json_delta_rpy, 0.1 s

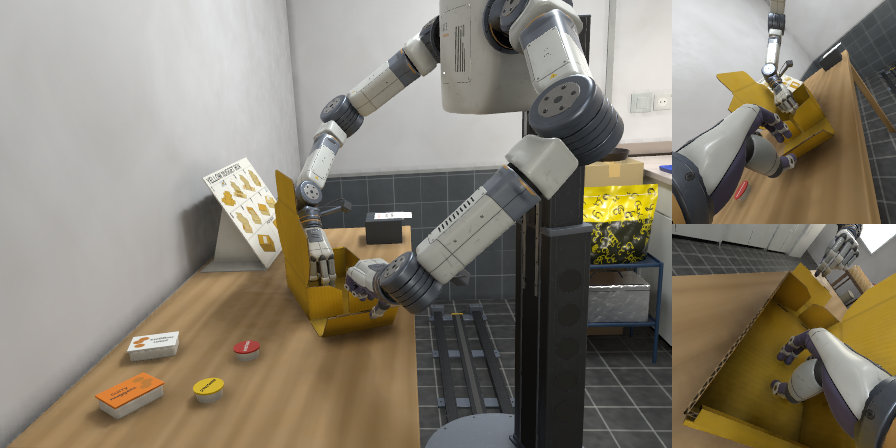R 457 -34 818, 3 1 -100, -8 100 1, 33, tips 15 23 124, 23 70 126, 6 71 125, -10 40 66, -21 39 59. L 415 264 881, 12 -54 -83, -8 83 -55, 25, tips 15 -27 124, 23 -67 126, 6 -67 125, -10 -40 66, -21 -39 59. Base. Camera 633 1199 1275, -17 -96 -24, -98 19 -7

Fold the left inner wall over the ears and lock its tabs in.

{"right": {"grip": 0.36}, "left": {"position": {"x": -0.8, "y": -5.4, "z": -7.0}, "rotation": {"roll": -0.2, "pitch": 0.0, "yaw": 0.0}, "grip": 0.13, "middle": {"middle_x": 0.0, "middle_y": 1.1, "middle_z": 0.0}}}
